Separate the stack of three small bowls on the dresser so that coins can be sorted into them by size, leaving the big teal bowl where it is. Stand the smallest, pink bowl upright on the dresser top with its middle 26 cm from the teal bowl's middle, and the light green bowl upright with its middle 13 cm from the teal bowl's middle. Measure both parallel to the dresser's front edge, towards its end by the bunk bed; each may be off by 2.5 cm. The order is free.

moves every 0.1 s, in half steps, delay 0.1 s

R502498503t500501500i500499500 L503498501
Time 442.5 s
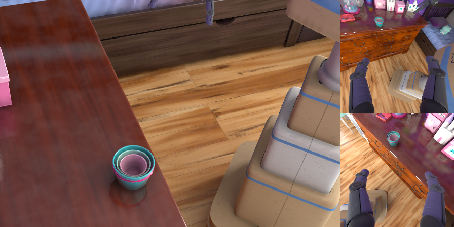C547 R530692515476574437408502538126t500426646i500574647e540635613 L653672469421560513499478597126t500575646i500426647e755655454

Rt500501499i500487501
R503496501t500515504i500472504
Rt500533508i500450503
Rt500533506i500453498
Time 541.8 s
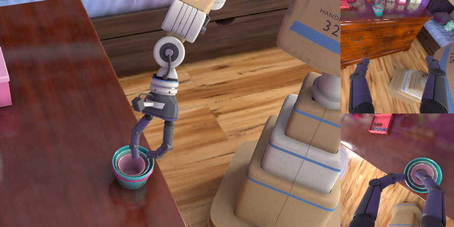C547 R520729427496578437433544559025t500510631i500551647e547677522 L653699469421560513499478597126t500575646i500426647e751686452

hold
Rt500499499
hold
hold
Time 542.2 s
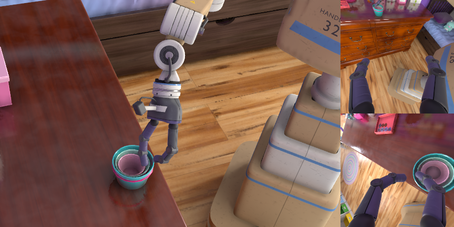C547 R522729426499576435436550559024t500510629i500551647e546677522 L653699469421560513499478597126t500575646i500426647e751686452

Rt500500499
Rt500501499
Rt500501498
Rt500501498
Rt500501498
Rt500501498
Rt500502498
Rt500502498i500505500
Rt500502498
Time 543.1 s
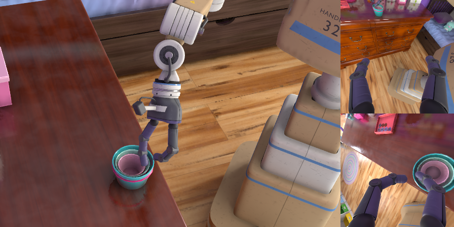C547 R522729426499576435436550559022t500513625i500551647e546677522 L653699469421560513499478597126t500575646i500426647e751686452

Rt500501498
hold
Rt500500499
Rt500499499
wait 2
Rt500500499
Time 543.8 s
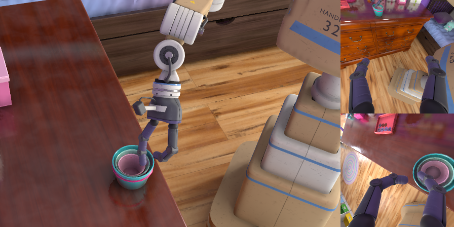C547 R522729426499576435436550559025t500514620i500556647e546677522 L653699469421560513499478597126t500575646i500426647e751686452

hold
Rt500501498
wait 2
R500514504508502502500
R497522502515508502500t500500501
R497512495516510504500
R500508496516508507500
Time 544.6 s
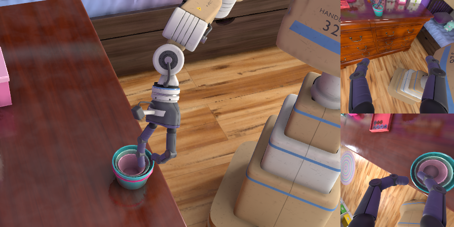C547 R521733425496580440438545564025t500514620i500556647e559680513 L653699469422561513499478597126t500575646i500426647e751686451

R500512504515506505500t500500502e514512489
R499510510508504502500e502506499
R499502510503502501500t500500501e501508497
Rt500499499e502506499
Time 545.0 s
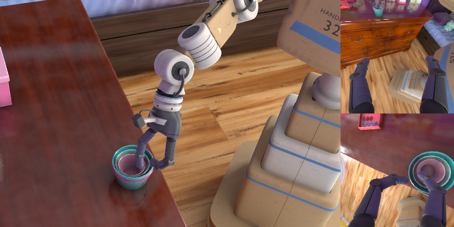C547 R520735425492585448439537570025t500514622i500556647e561681511 L653699469421560513499478597126t500575646i500426647e751686452

R503498505t500499500
Rt500499499
Rt500500499
Rt500495504
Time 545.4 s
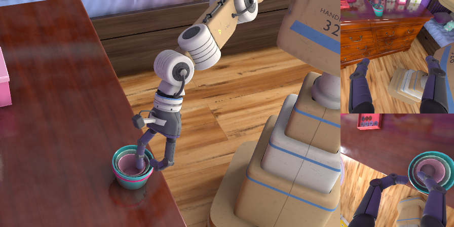C547 R520735425492585448439537570026t500513621i500556647e561681511 L653699469421560513499478597126t500575646i500426647e751686452

Rt500494505
Rt500495505
hold
Rt500499502
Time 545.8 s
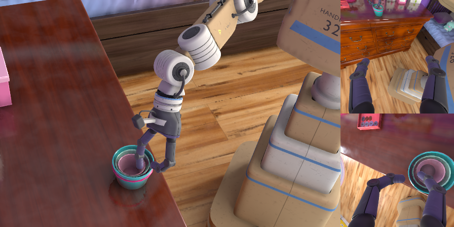C547 R520735425492585448439537570033t500506632i500556647e561681511 L653699469421560513499478597126t500575646i500426647e751686452

hold
Rt500500502
Rt500500502
hold
Rt500499502
Rt500499502
Rt500499502
Rt500499502
Rt500499502
Rt500499502
R503496510t500499503
Rt500499503
Rt500498504
Rt500497504
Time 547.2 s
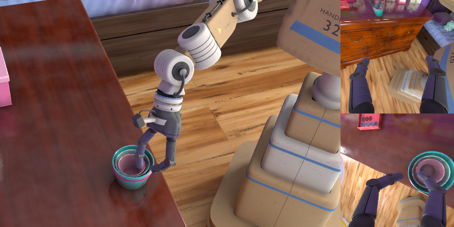C547 R520735425492585448439537570035t500504636i500556647e560680512 L653699469421560513499478597126t500575646i500426647e751686452

Rt500496504
Ri500495500
hold
hold
hold
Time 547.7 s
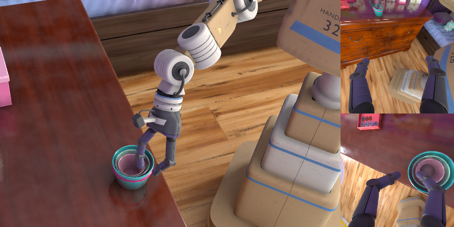C547 R520735425492585448439537570034t500500641i500551647e560680512 L653699469421560513499478597126t500575646i500426647e751686452

hold
hold
hold
hold
hold
hold
Rt500503499
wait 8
R499498514490492492500
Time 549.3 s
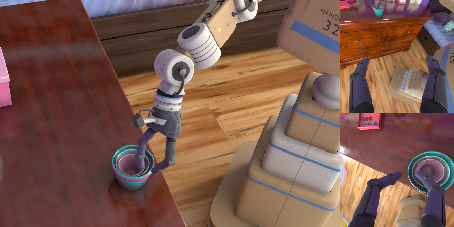C547 R520735425492585448439537570031t500503640i500551647e560680512 L653699469421560513499478597126t500575646i500426647e751686452

R496496521483484482500
R494490522479480480500
R494492522480480482500
R499506517487488489500
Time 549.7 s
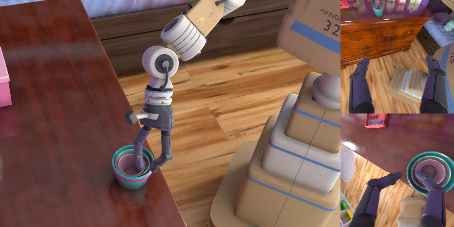C547 R519734427508578438437552558031t500503640i500551647e549679520 L653699469421560513499478597126t500575646i500426647e751686452

R501518509495496496500
R503514505
hold
hold
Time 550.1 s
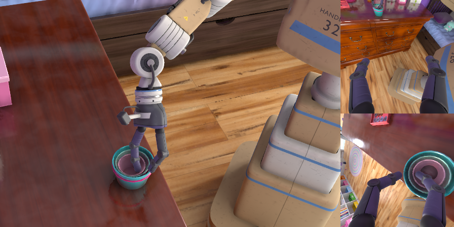C547 R519737428513576436437556554031t500503640i500551647e547681521 L653699469421560513499478597126t500575646i500426647e751686452

hold
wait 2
R505496504
hold
R505496504
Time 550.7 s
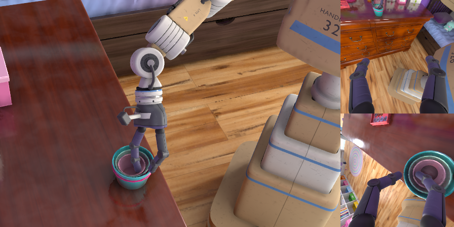C547 R519737428513576436437556554031t500503640i500551647e547681521 L653699469421560513499478597126t500575646i500426647e751686452

hold
hold
R506506506
R508512505
R508512505
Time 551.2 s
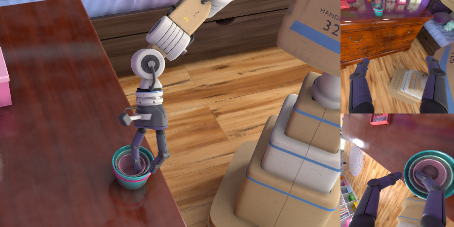C547 R519739428513576436437556554031t500503640i500551647e547682521 L653699469421560513499478597126t500575646i500426647e751686452

R507510503
hold
R505500504
hold
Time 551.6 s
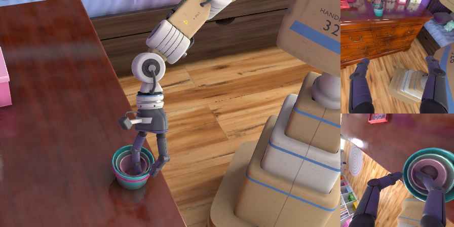C547 R519740428513576436437556554031t500503640i500551647e547683521 L653699469421560513499478597126t500575646i500426647e751686452

hold
Ri500491500
Ri500485500
Ri500486500
hold
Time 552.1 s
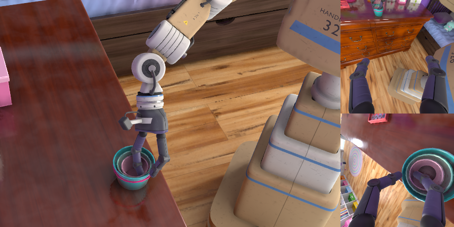C547 R519740428513576436437556554022t500503640i500542647e547683521 L653699469421560513499478597126t500575646i500426647e751686452

Rt500499500
Rt500499501
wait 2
Rt500501500
Rt500502499
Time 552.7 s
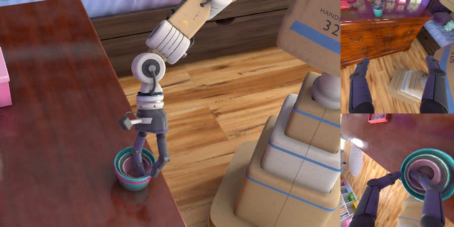C547 R520740428513576436437556554020t500502641i500539647e547683521 L653699469421560513499478597126t500575646i500426647e751686452

Rt500503498
hold
Rt500503497i500488499
Ri500489500
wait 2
Rt500505498
Rt500506498
hold
Rt500506498
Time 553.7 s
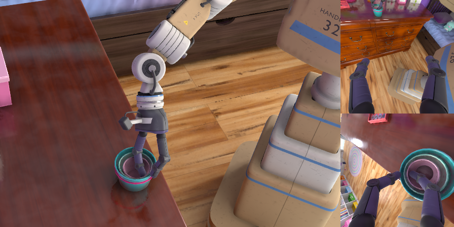C547 R520740428513576436437556554019t500501641i500537648e547683521 L653699469421560513499478597126t500575646i500426647e751686452

Rt500506497
Rt500506496
hold
Rt500505495
hold
Rt500504495i500509500
Rt500505496i500516500
